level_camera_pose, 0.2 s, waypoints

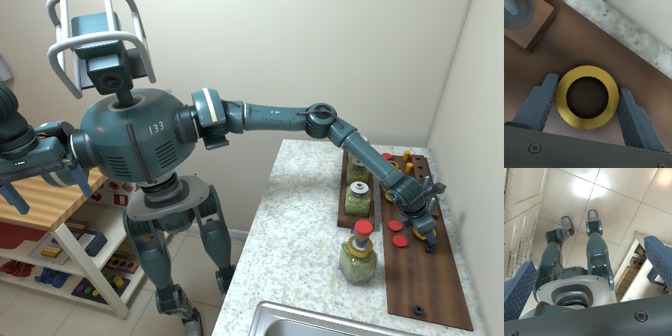R -436 365 426, 0 100 0, -96 0 -29, 110. L 436 740 574, 46 89 5, 10 0 -99, 59. Base. Camera 761, -7 61 79, 99 11 0
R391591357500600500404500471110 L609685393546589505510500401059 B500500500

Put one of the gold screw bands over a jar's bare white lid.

L609681394546589505510500401048
